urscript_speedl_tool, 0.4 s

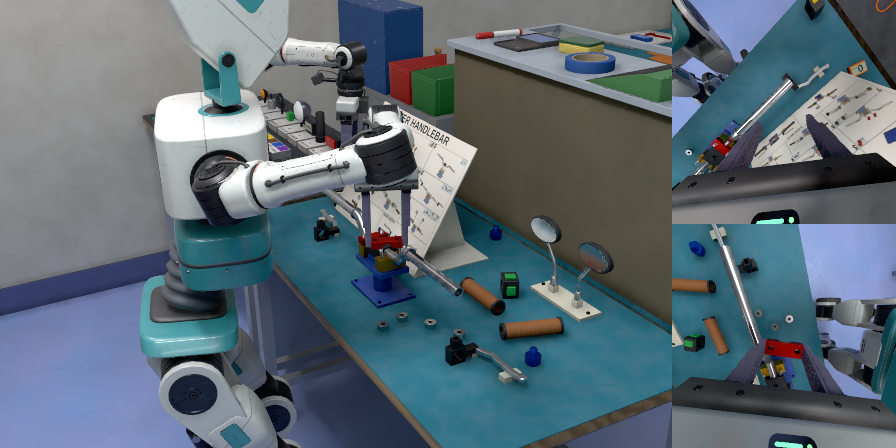R 71 730 1520, -1 100 -1, -100 -1 -3, 65. L 2 682 1905, -5 100 4, 18 -3 98, 81. Base. Camera 930, -2 41 91, 100 5 0

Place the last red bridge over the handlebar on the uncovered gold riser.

speedl(in_tool([-0.200, -0.030, 0.052, 0.00, 0.01, -0.85]), a=5) # right
rq_move(146) # right
speedl(in_tool([0.000, 0.000, 0.000, 0.00, 0.00, 0.00]), a=5) # left
rq_move(94) # left
set_base([0.000, 0.000, 0.000])
